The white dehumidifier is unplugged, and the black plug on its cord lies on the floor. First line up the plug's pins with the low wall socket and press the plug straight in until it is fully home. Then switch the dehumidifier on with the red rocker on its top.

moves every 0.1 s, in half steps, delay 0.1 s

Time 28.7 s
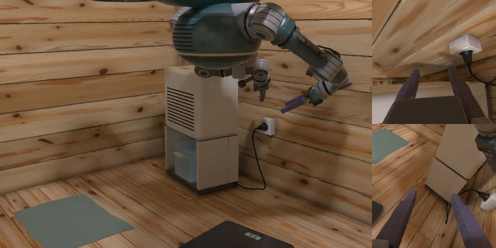C515 R591588644428551547543479588056e606539572 L577586706510560579540571442046e517548672

R502452500e500452502 L500454500e500452500
R500454500e500452502 L500454500e500452500
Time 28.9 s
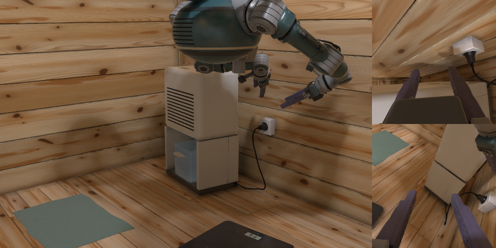C515 R591584644428551547543479588056e606536572 L577583706510560579540571442046e517546672

R500454500e500452502 L500454500e500452500
R500458500e497454504 L500458500e500454498
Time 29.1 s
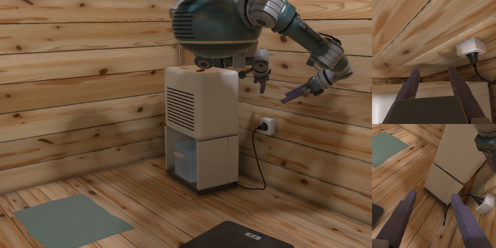C515 R591579644428551547543479588056e606529572 L577577706510560579540571442046e517539672

R500466500e495458507 L500466500e501456496
R500476500e495468505 L500476500e500468498
